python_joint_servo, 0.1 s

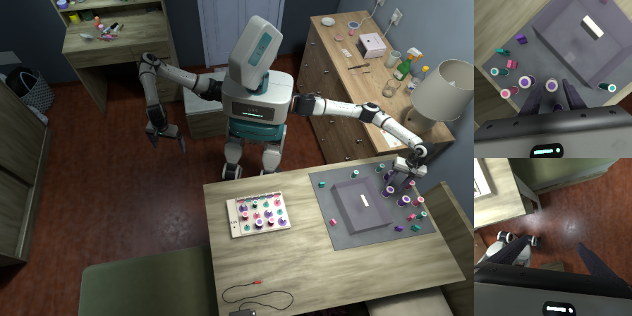R joints -15 123 30 107 -56 90 -149, 381 -355 251, 0 0 -100, 0 -100 0, 128. L joints 119 102 -101 63 -92 94 -49, 282 738 112, 23 -6 -97, -18 -98 2, 51. Torso joints 303. Base. Camera 1007 124 1375, -49 -12 -86, -22 98 -1
right.servo_j([-0.269, 2.155, 0.525, 1.870, -0.977, 1.579, -2.605])
right.gripper.move(0.128)
left.servo_j([2.077, 1.785, -1.760, 1.095, -1.609, 1.649, -0.860])
left.gripper.move(0.051)
torso.move(0.303)
base.move(0.000, 0.000, 0.000)

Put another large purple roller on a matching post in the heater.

right.servo_j([-0.269, 2.157, 0.526, 1.868, -0.976, 1.580, -2.606])
left.servo_j([2.064, 1.792, -1.793, 1.092, -1.596, 1.600, -0.864])
